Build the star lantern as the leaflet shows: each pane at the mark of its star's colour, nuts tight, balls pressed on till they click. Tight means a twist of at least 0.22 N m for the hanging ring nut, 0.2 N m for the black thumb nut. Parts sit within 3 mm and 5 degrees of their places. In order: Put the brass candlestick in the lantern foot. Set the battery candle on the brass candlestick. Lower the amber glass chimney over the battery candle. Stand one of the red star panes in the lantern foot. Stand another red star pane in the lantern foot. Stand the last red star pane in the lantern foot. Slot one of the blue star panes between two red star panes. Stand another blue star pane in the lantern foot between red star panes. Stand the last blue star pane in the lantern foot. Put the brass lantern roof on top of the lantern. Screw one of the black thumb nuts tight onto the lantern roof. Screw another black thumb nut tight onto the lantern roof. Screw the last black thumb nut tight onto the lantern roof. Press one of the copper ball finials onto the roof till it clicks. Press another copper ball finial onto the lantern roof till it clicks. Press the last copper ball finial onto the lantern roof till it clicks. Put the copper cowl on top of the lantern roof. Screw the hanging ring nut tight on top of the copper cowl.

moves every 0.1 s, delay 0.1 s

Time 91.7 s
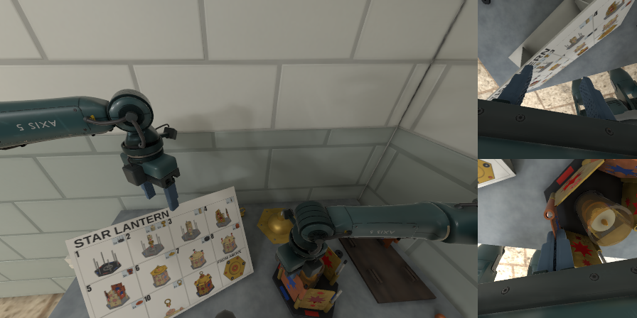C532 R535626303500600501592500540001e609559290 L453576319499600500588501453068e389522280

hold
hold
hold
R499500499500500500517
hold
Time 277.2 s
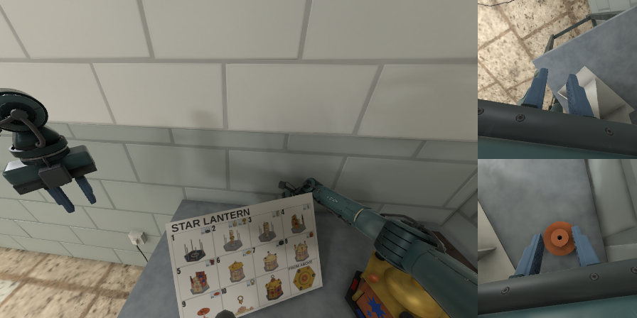C532 R537651371440579508512499599041e583583297 L409575315499600500574501567028e369532253

hold
R501500500500500500478
hold
hold
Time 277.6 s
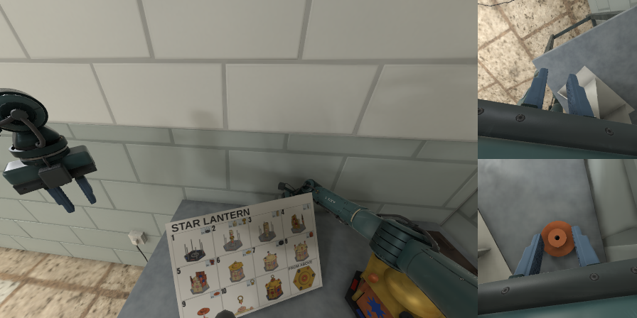C532 R537652372440579508512499599039e582584297 L409575315499600500574500567028e369532253

hold
hold
hold
hold
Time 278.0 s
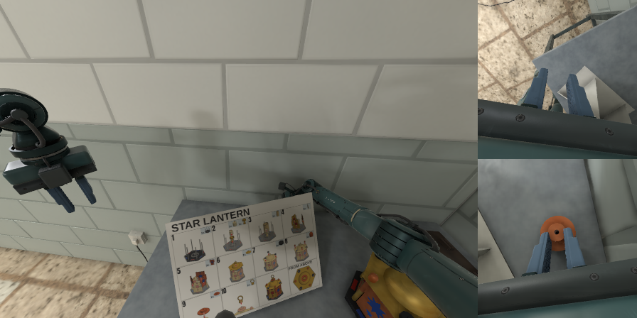C532 R537652372440579508512499599019e582584297 L409575315499600500574500567028e369532254

hold
R500501500500500500520
hold
hold
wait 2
